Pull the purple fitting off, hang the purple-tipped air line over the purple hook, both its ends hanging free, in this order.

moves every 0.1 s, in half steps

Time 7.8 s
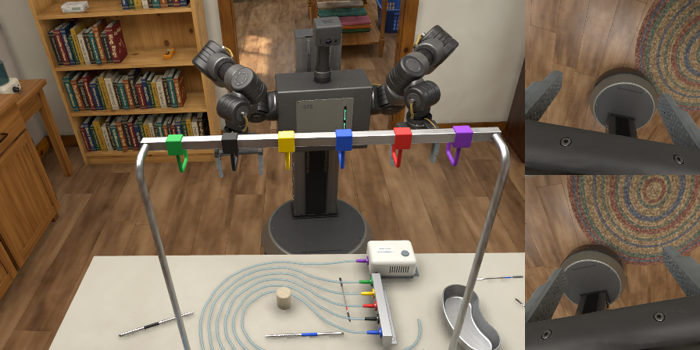C536 R471700533500600500400500497110e447635594 L600700537500600500400500497110e620633596

R498504500 L498502500
R498500500 L498498498
R498494500e526484497 L498492498e527494503
R498484498e526472497 L498482498e528484503
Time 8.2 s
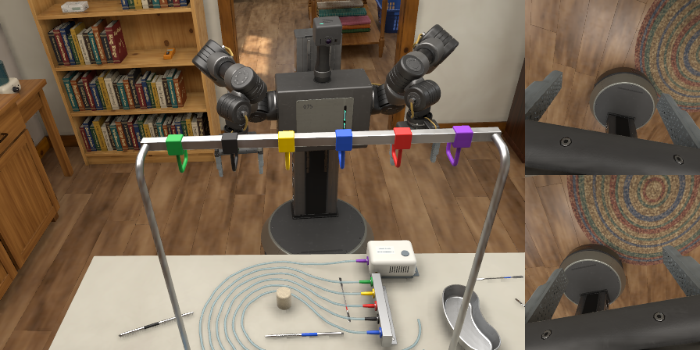C536 R471699533500600500400500497110e447635594 L600699537500600500400500497110e620632596

R498474498e526462497 L498474500e530474503
R498466500e526456497 L498466500e529466505
R498458500e528450499 L498456498e525460505
R496450500e532444498 L496446498e521456506
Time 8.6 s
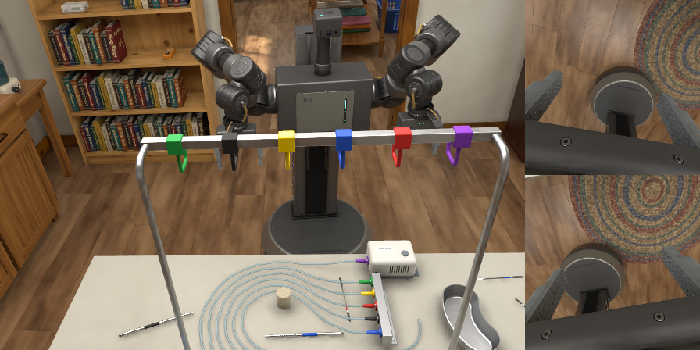C536 R471691533500600500400500497110e447628594 L600691537500600500400500497110e620625596

R496448500e534444498 L496446498e521454506
R498452500e532446498 L498450500e525456505
R498456498e530446497 L500456498e529458505
R498458498e528446497 L500458498e531458505
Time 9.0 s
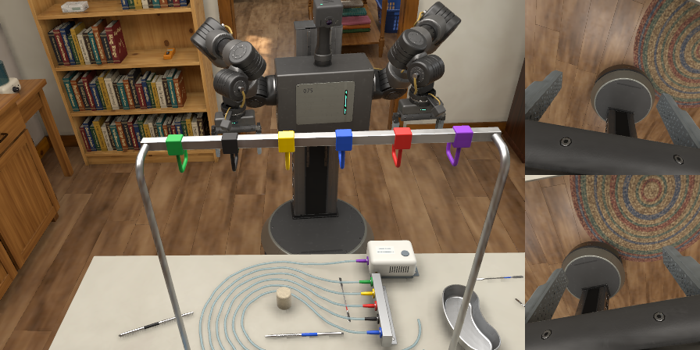C536 R471680533500600500400500497110e448618594 L600681537500600500400500497110e619616596

R498458498e528448497 L498458498e529458505
R496462500e526450497 L498458498e530460503
R496462500e524450497 L498460498e532460502
R496460500e526448497 L498458498e533458504
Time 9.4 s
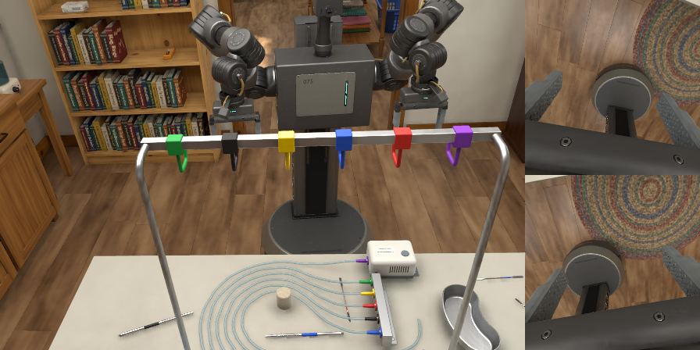C536 R471672533500600500400500497110e448609594 L600672537500600500400500497110e619607596

R498456498e530446497 L498454498e529456505
R498458500e528448497 L498456500e531458505
R498460500e528448497 L498458500e533460504
R498458500e528448497 L498458498e531460505
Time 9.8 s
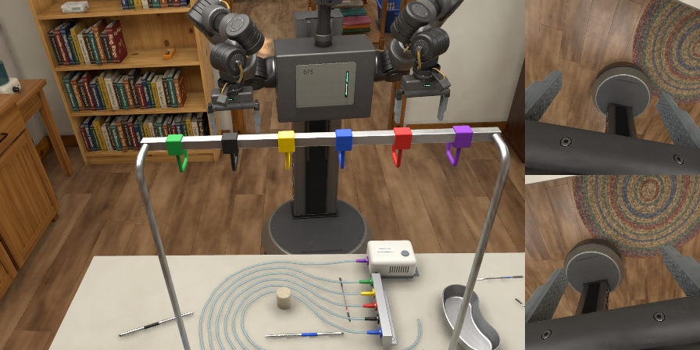C536 R471663533500600500400500497110e448600594 L600663537500600500400500497110e619597596

R498460498e530448497 L498458498e531460505
R498458498e530448497 L498456498e529458505
R496458498e530448497 L498456498e529458505
R498458500e528448497 L496458498e531458505
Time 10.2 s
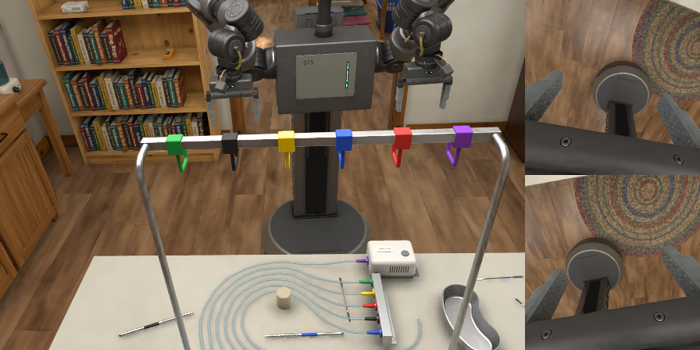C536 R471654533500600500400500497110e448591594 L600654537500600500400500497110e619588596

R496462500e526450497 L496460500e533460504
R496460498e528450497 L498460498e533460504
R496458498e530448497 L498456498e531460505
R498458498e530448497 L498456498e531458505
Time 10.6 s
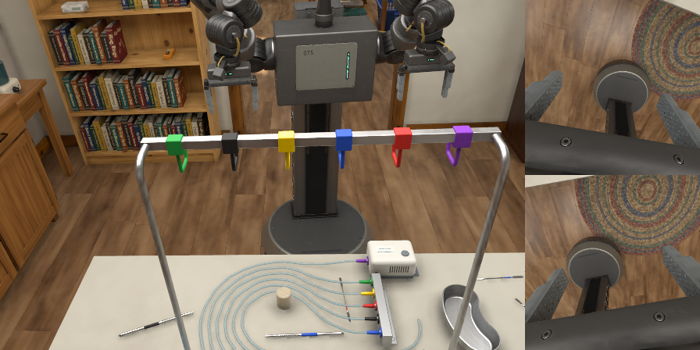C536 R471645533500600500400500497110e448582594 L600645537500600500400500497110e619580596

R498460500e528450497 L498458498e533460504
R498460500e530450497 L498458498e533460504
R498460498e530450497 L498460498e533460504
R498462498e528450495 L498462498e535460504
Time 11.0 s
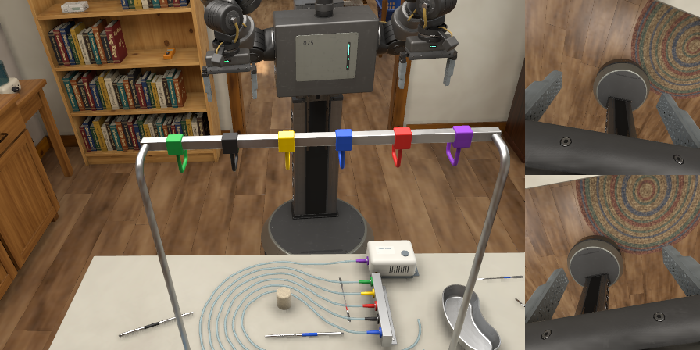C536 R471636533500600500400500497110e448573594 L600637537500600500400500497110e619571596

R496470498e521452494 L498468498e540464501
R496478500e522460496 L496476498e540472501
R496488498e526474495 L496486498e537484504
hold
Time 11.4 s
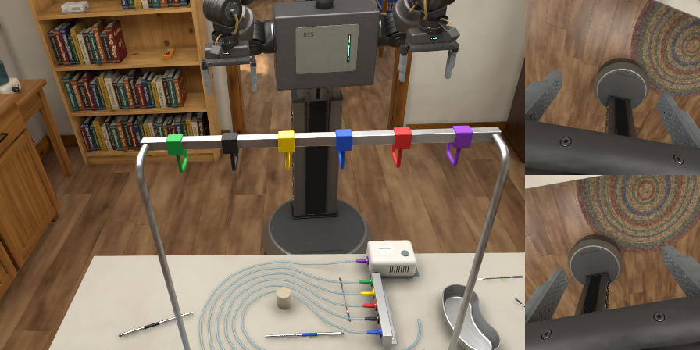C536 R471632533500600500400500497110e446567594 L600632537500600500400500497110e620565595

hold
hold
hold
hold
B504500499
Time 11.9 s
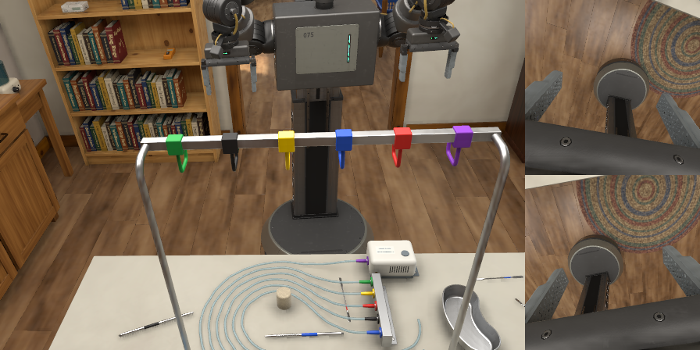C536 R471632533500600500400500497110e446567594 L600632537500600500400500497110e620565595

B513500497
B525500493
B537500490
B547500490
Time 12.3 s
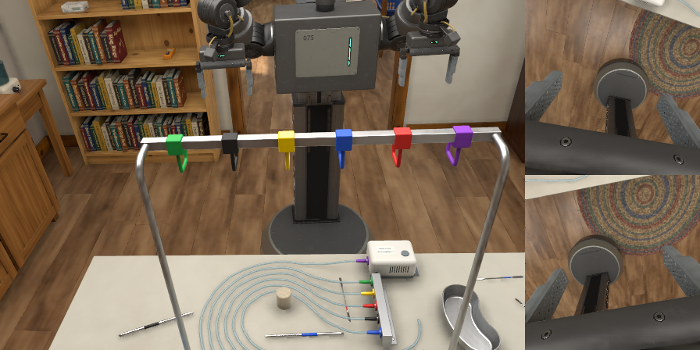C536 R468631524500600499400500499110e445567586 L597632525500600499400500499110e619565585

B555499487
R499506492 B560499484
B564499483
B566499483
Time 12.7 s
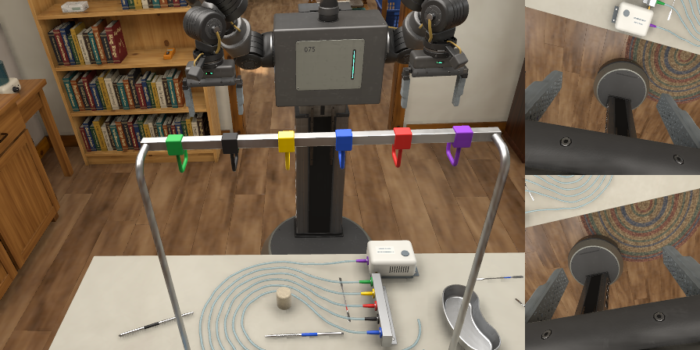C536 R462632500500600500400500504110e442567565 L591632495500600500400500504110e615565556

B566499482
B564499483
B560499484
B554499486
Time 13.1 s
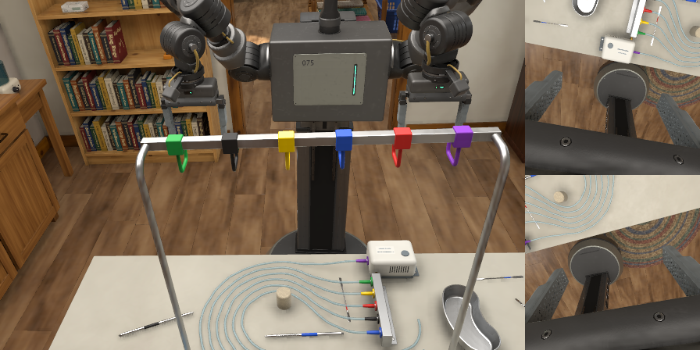C536 R454632477500600500400500509110e437567543 L582633465500600500400500509110e609565526

B547499488
B536499491
B526500494
B515500498
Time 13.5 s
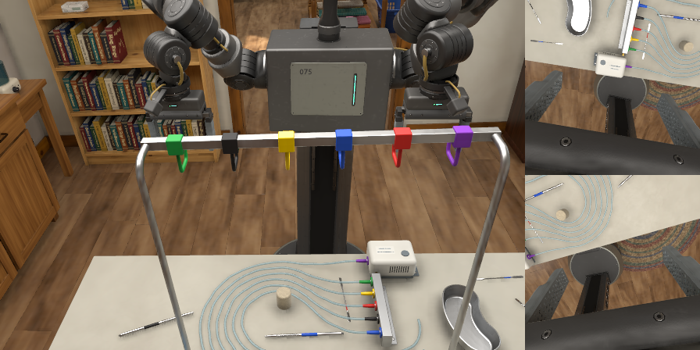C536 R449633465500600500401500511110e434567530 L577633450500600500401500511110e605565507

hold
L501498506
hold
hold
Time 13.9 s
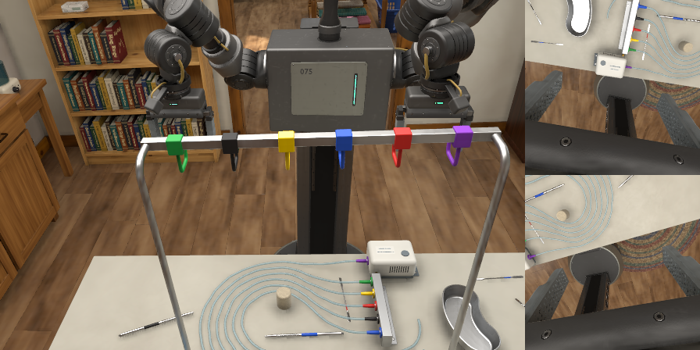C536 R449632466500600500401500511110e434567529 L577632451500600500401500511110e605565506

hold
hold
hold
hold
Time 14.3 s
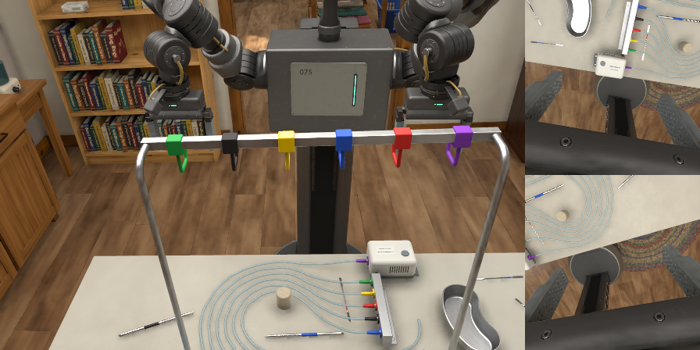C536 R449632465500600500401500511110e433567529 L577632450500600500401500511110e605565506

hold
hold
hold
R496516498500500500460e523492493 L494512503500504500460
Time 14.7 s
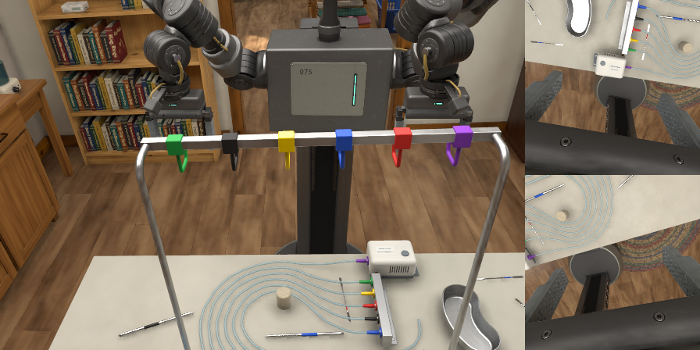C536 R449632465500600500401500511110e433567529 L577632450500600500401500511110e605565506

R496532498500502500460e517496494 L493522507500510500460
R496558496500504500460e502510486 L487542514500518500460
R493582493500506500460 L484558518500526500460
R491606489500506498460 L478576523500532500460
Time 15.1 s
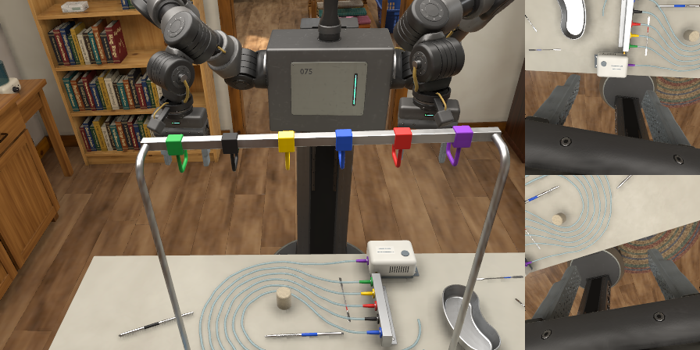C536 R449645465499600500401499514071e429571527 L575642454500600500403500526066e610567504

R490616487500506498460 L476584523500536500460
R491618489500506500460 L475586525500538500472
R493618491500506500467 L475586527500538500500e546534479
R495618491498508498500e489566453 L477586529500538500500e540534477
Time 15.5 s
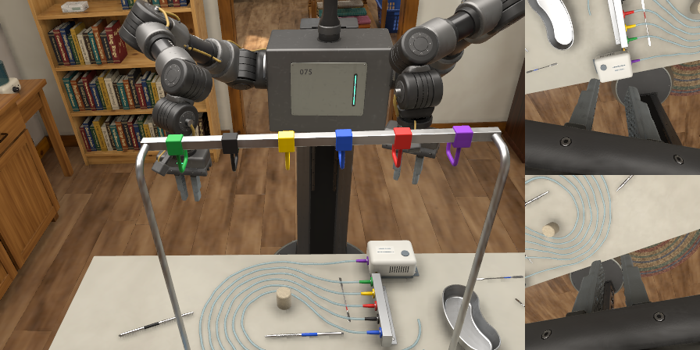C536 R447668462500600501402499518017e421584520 L570659459500600500413500550030e614573498

R493618491498508498500e486578451 L477586529500538500500e536536476
R491620489500508500500e492578451 L475588527500538500500e531540472
R490618487500506500500e501578454 L475586525500538500500e527542473
R490620487500506500500e503580455 L477588527500538500500e523544471
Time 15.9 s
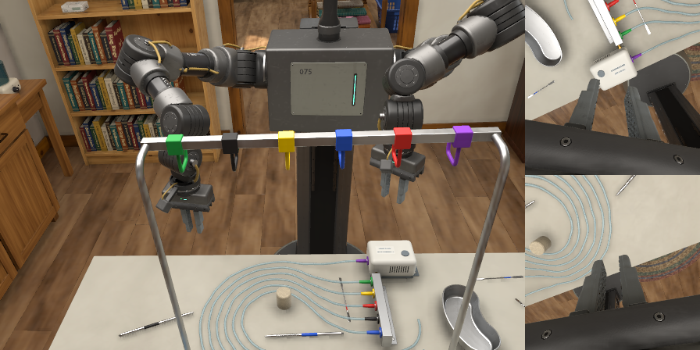C536 R446692460500600501403500524017e415601513 L566677465500600500430500571030e613580492

R493620491498506500500 L479588529500538500500e517546472
R493620491498508498500e510582463 L477588529500540500500e513546470
R493620489498508498500e514582464 L477586529500540500500e509550471
R491620489500508500500e518588466 L477586527500538500500e507552471
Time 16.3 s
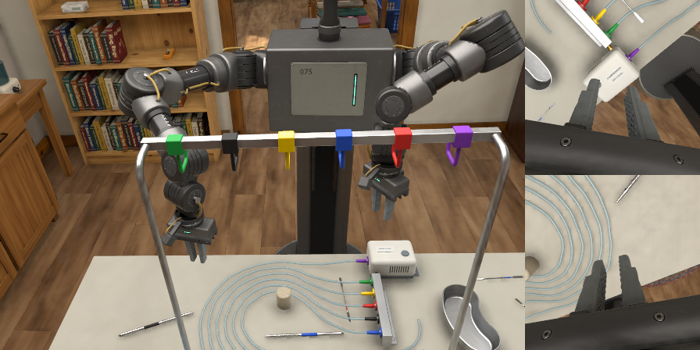C536 R445716458500600500404500529017e413619507 L562694471500600500452500588030e608589485

R493618489500506500500e523586469 L475588527500538500500e503556470
R495610493500506500500 L477588527500538500500e499560470
R495598493 L479588527500538500500e506572467
R497572494498504500500 L479592527500538500500e510584467
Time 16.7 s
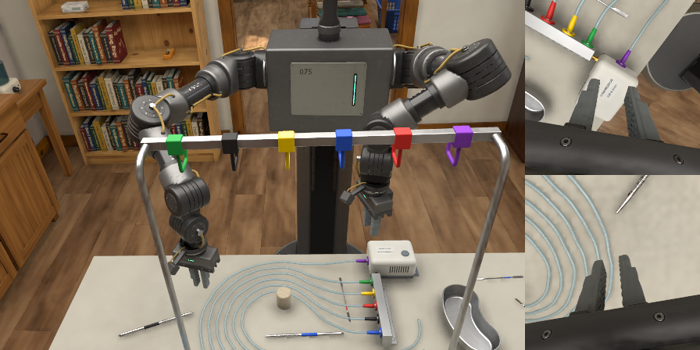C536 R444737457500600501405500532017e415636504 L558712476500600500477500597030e602601479

R496546496 L479592525500538500500
R498522498 L480586522500534500500
L482576520500530500500e518582480
L488558515500522500500e528570485
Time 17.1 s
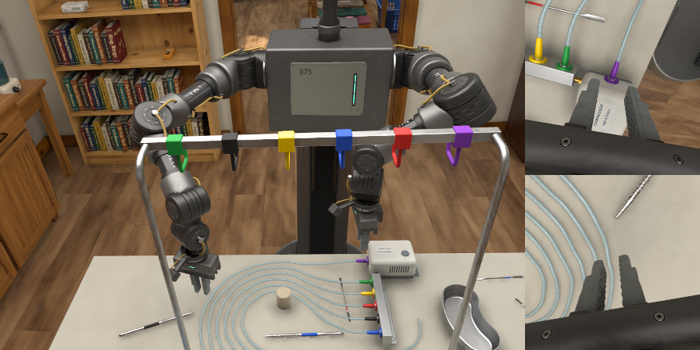C536 R444741456500600500406500533017e416640503 L554728481500600500500500600030e596618474

L493538509500514500500
L496520502
hold
L496502500
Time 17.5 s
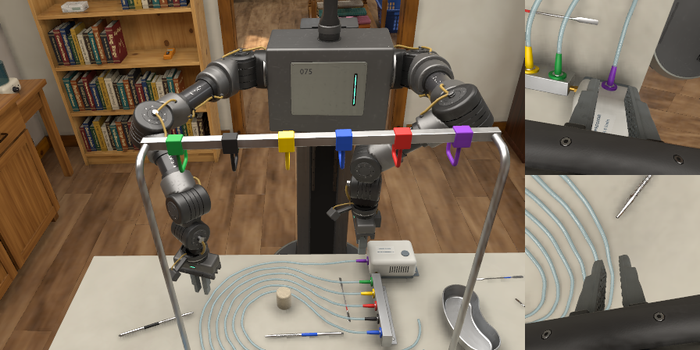C536 R444741456500600500406500533017e416640503 L554732481500600500504500600030e596623473

hold
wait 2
R498504498
R496506498 L496504498
hold
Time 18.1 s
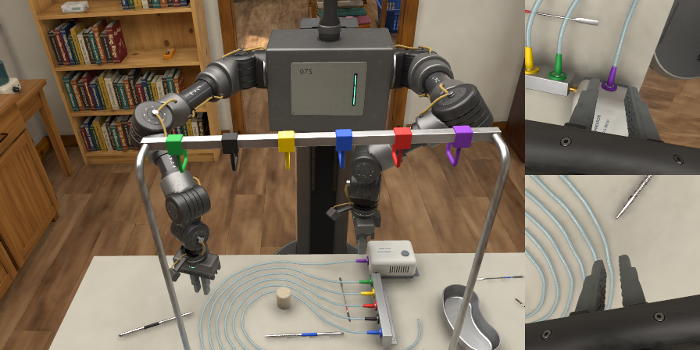C536 R444741456500600500406500533017e416640503 L554732481500600500504500600030e596623473

R498506498 L496504498500502500500
hold
hold
hold
L498512500
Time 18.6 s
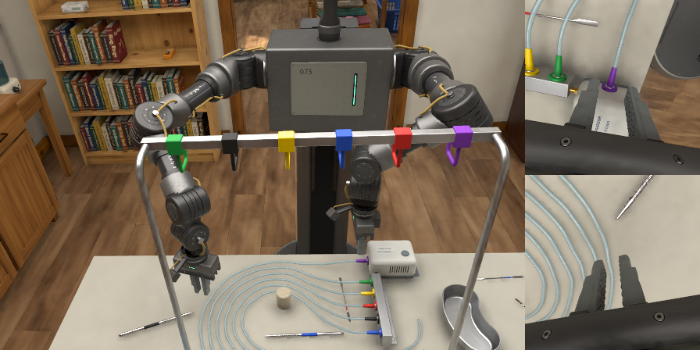C536 R444741456500600500406500533017e416640503 L554732481500600500505500600030e596624473

L500524500
L502538500e540544495
L504546500498500500500e546558495
L504550500
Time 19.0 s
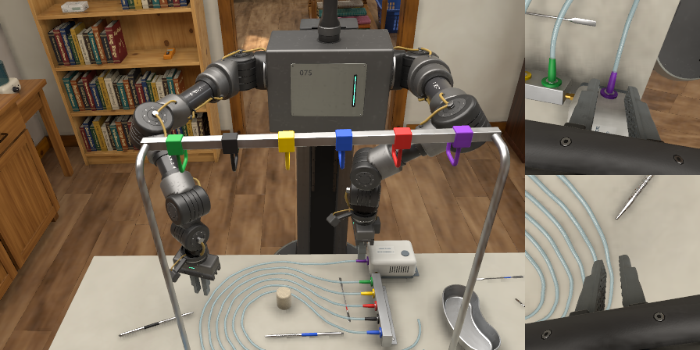C536 R444741456500600500406500533017e416641503 L554738482500600500505500600030e597631472

L502542498
L498536500
L496528502
L498518500
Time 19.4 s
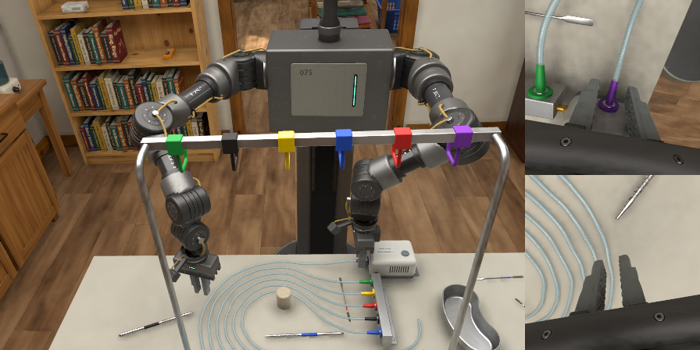C536 R444741456500600500406500533017e416641503 L554746482500600500505500600030e597638472

hold
hold
L498502500500500500470
hold
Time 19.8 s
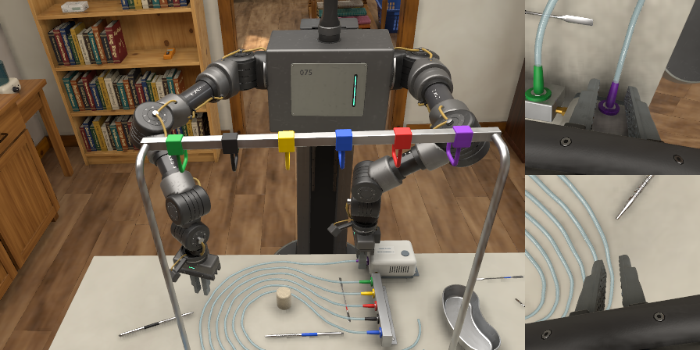C536 R444741456500600500406500533017e416641503 L555746481500600499505501600026e597639472

hold
hold
hold
hold
L490502499
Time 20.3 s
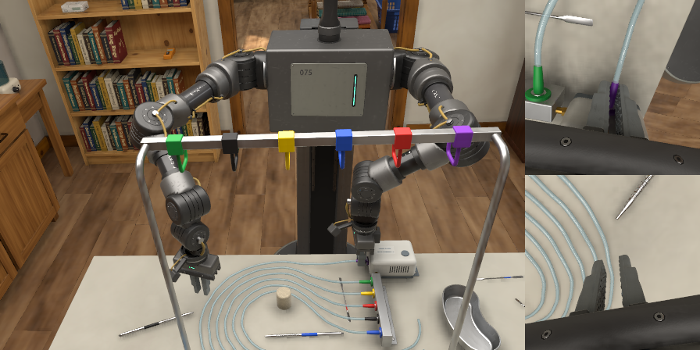C536 R444741456500600500406500533017e416641503 L555746481500600499505501600009e597639472

L482502500
L474502501
L464502502
L460500503
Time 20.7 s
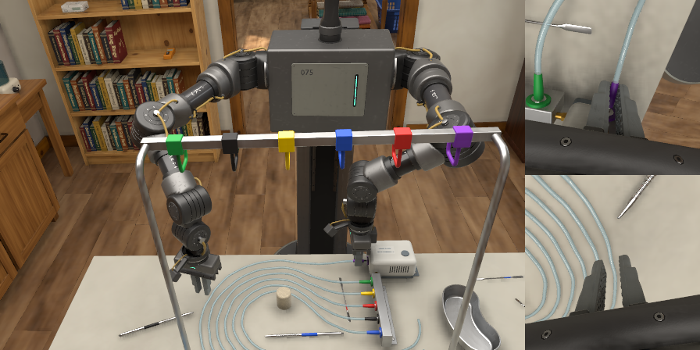C536 R444741456500600500406500533017e416641503 L551746482500600499505501600009e594639472

L464502502
L472508503
L478516504
L487522506
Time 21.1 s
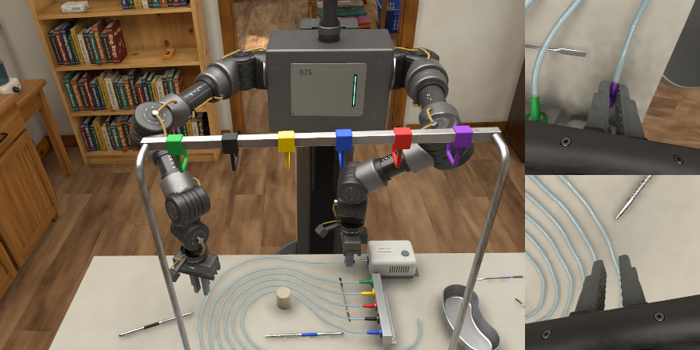C536 R444741456500600500406500533017e416641503 L546748482500600499505501600009e589641472

L493526507
L495528507
L497524506
hold
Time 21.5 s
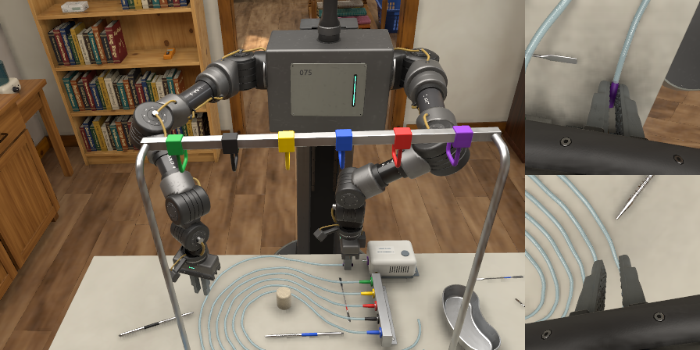C536 R444741456500600500406500533017e416641503 L546753484500600499505501600009e588645473

L498506502
hold
hold
R498514504500498498500 L498502500500500500511
R499524508500494498500 L498500500
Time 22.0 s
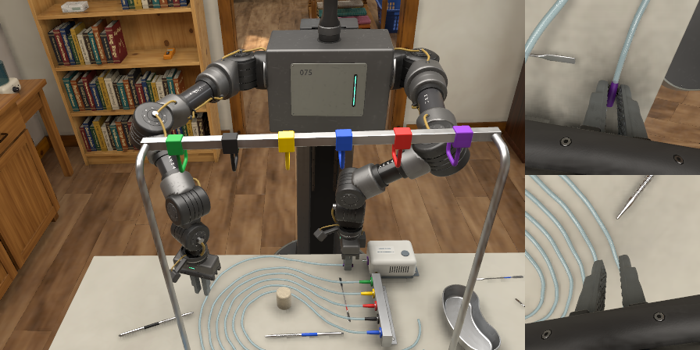C536 R444742457500600500405500532017e416641503 L546753484500600499505501600019e588645473

R499538510502490500500
R499542510502490500500 L498498498e528492497
R499540508 L498490498e526486497
R498532504500496500500 L498478498e530478497
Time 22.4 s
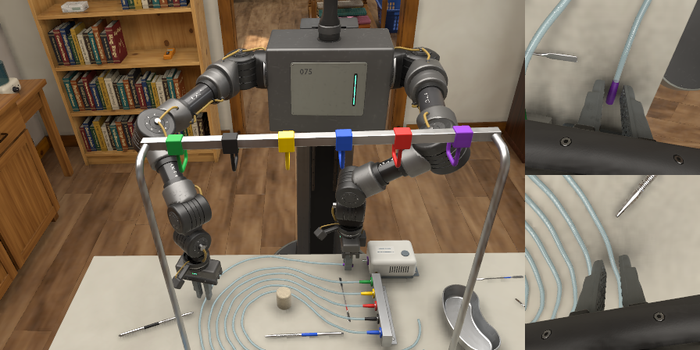C536 R444749459500600501404500527017e417645503 L546751484500600499505501600020e588644473

R498526502 L498454500e538458494
R500522500498500500483 L500430500e540440495
R498516500 L507410505e550422496
R498504498500500498500 L512402513e558416499
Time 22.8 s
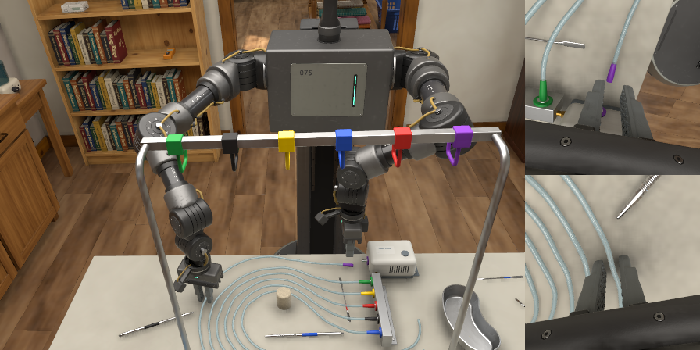C536 R444752458500600500404500527017e417648503 L547736485500600499505501600020e590633472

L524412519e565424503
L531428525
L529452521
L520474516
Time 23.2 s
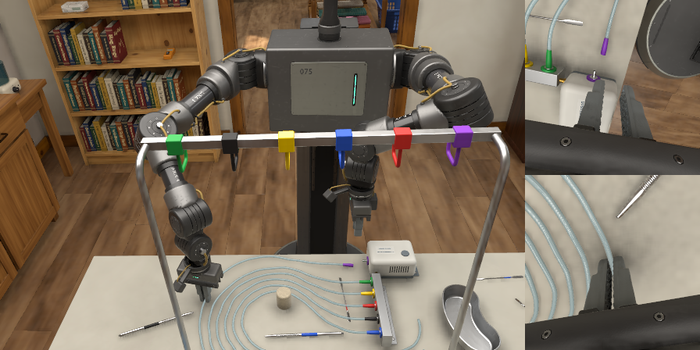C536 R444753459501600500404500526005e417648503 L553722489499600499505501600020e596620473

L509490507
hold
hold
hold
R498492498
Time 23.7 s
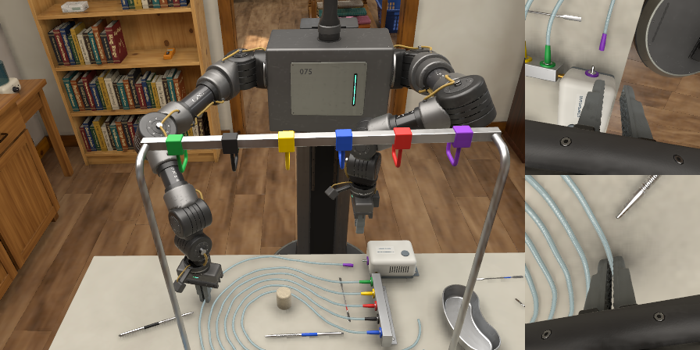C536 R444753459501600500404500526005e417648503 L553721490500600499505501600020e597618473

R498476498
R498450498 L498502500
R498430498498498502500
R497410494497494506500e505428493
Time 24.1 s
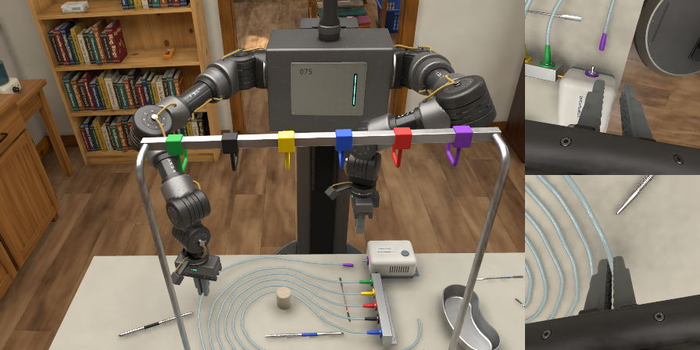C536 R444743458500600500403500526005e415642504 L553721490500600499505501600020e597619473

R495404493495490511500e511416493
R492396487492484515500
R492392483488480519500
R492388479487476524500
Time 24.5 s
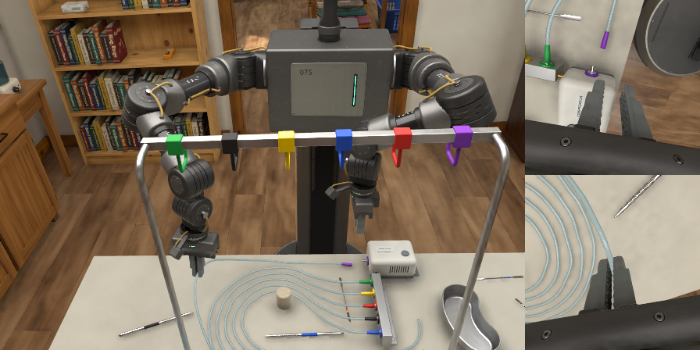C536 R443722456491599493402492516005e414626506 L554721490500600499505501600020e597619474

R492388479487476524500e539408492
R490386479487476524500e542408495
R490388479487476524500e542412499
R492386479485474524500e547412503
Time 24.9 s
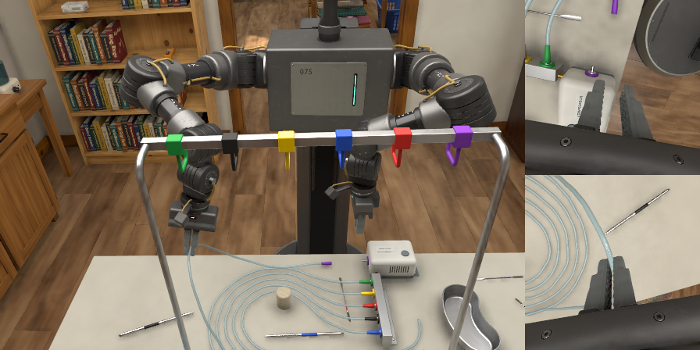C536 R442698452477595480403476501005e416610508 L554721490500600499505501600020e597619473

R492386479485476524500e557398508
R492386479485476526500e562398511
R492384479487476524500e558410514
R494384479487476524500e552420518
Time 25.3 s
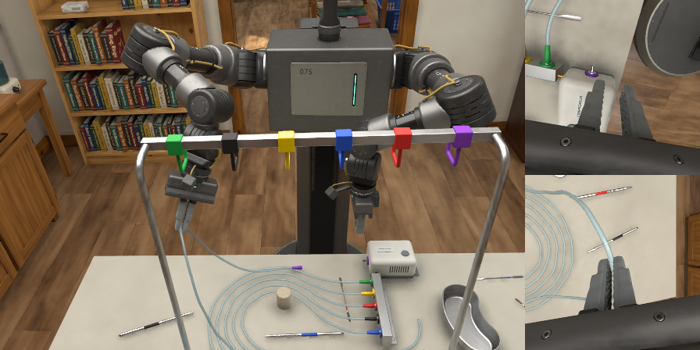C536 R441674448466587465409459488005e421593513 L554721490500600499505501600020e597619473

R491384477485476524500e559412525
R493386477485476524500e562414529
R498384478485476524500e558424530
R504386479485474524500e554436528
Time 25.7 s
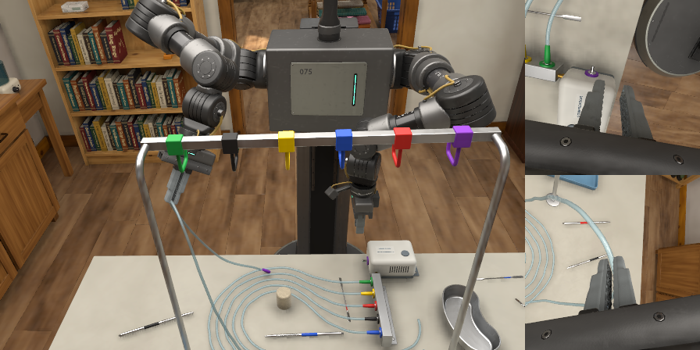C536 R440650443459576450420443478005e426578521 L554721490500600499505501600020e597619473

R507388477485474526500
R516394478485474526500
R524398477483474526500
R534404478483474524500e562452517
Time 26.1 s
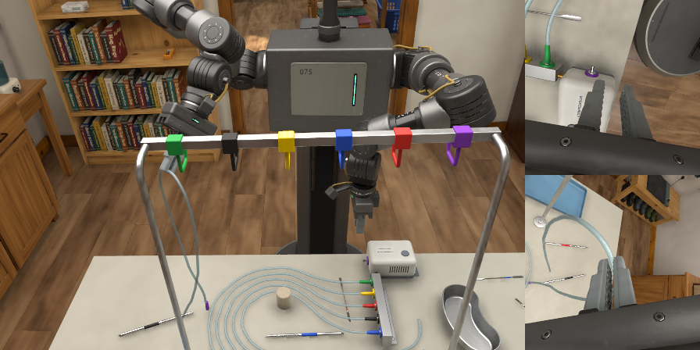C536 R444628439457563435437428472005e429570528 L554721490500600499505501600020e597619474

R544410479483474524500
R554416482485474526500
R562424481485474526500
R572430482483474526500
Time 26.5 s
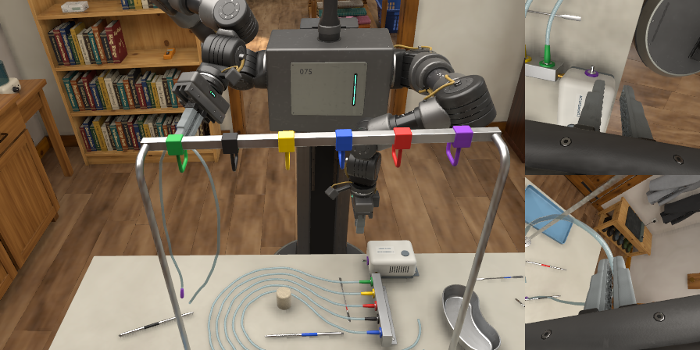C536 R455610435461547421456415471005e436563532 L554721490500600499505501600020e597619473

R584438480483474524500
R597448483485474524500
R605456484485474524500
R609466486485476524500
